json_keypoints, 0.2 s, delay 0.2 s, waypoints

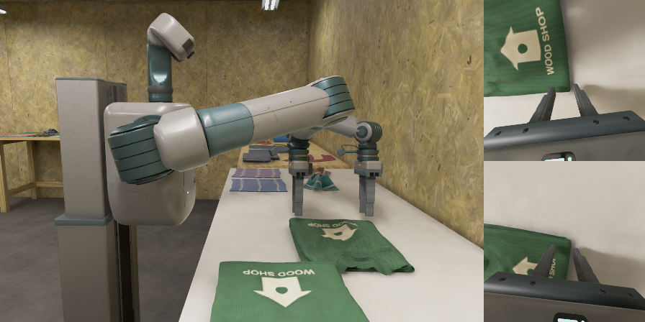R 447 205 862, 0 -12 -99, 0 99 -12, 46. L 674 206 862, 0 -12 -99, 0 99 -12, 46. Base. Camera 277 -908 1206, -1 99 -16, 100 1 0
{"right": {"points": [447.3, 219.5, 980.7, 446.7, 172.2, 865.6, 446.7, 237.2, 857.5]}, "left": {"points": [674.0, 220.1, 981.2, 673.9, 238.3, 858.1, 674.0, 172.9, 866.0]}, "base": [0.0, 0.0, 0.000]}

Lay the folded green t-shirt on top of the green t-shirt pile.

{"right": {"points": [447.9, 218.4, 969.2, 447.3, 170.9, 854.2, 447.3, 235.9, 846.1]}, "left": {"points": [673.9, 218.5, 968.2, 673.9, 236.6, 845.1, 674.0, 171.2, 853.1]}, "base": [0.3, 0.5, 0.000]}
